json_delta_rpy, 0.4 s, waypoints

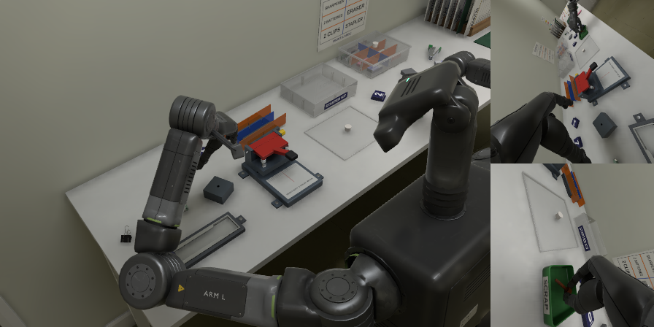R 471 -542 37, 20 -28 -94, 82 57 0, 2, tips 15 32 125, 16 56 126, 6 43 68, -10 42 60, -21 40 54. L 534 130 196, 33 9 -94, -26 96 0, 96, tips 15 13 123, 24 -104 125, 6 -106 126, -10 -40 66, -21 -39 60. Base. Camera -125 517 869, 59 -42 -69, -61 -79 -5

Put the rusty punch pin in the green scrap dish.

{"right": {"position": {"x": -0.9, "y": -0.4, "z": -17.0}, "thumb": {"thumb_x": 0.0, "thumb_y": -1.0, "thumb_z": 0.0}, "index": {"index_x": 0.0, "index_y": 1.2, "index_z": 0.1}, "middle": {"middle_x": 0.1, "middle_y": 0.0, "middle_z": 0.3}, "ring": {"ring_x": -0.1, "ring_y": 0.2, "ring_z": -0.2}, "little": {"little_x": 0.4, "little_y": 0.0, "little_z": -0.1}}, "left": {"position": {"x": 0.1, "y": 0.3, "z": 0.0}, "rotation": {"roll": -0.1, "pitch": 0.0, "yaw": 0.0}, "thumb": {"thumb_x": 0.0, "thumb_y": 0.0, "thumb_z": 0.4}, "index": {"index_x": 0.1, "index_y": -1.2, "index_z": -0.2}, "middle": {"middle_x": -0.1, "middle_y": -0.2, "middle_z": 0.0}, "ring": {"ring_x": 0.0, "ring_y": 0.0, "ring_z": -0.3}, "little": {"little_x": 0.4, "little_y": 0.0, "little_z": 0.2}}, "base": {"forward": 0.0, "left": -0.1, "turn_left": 0.0}}
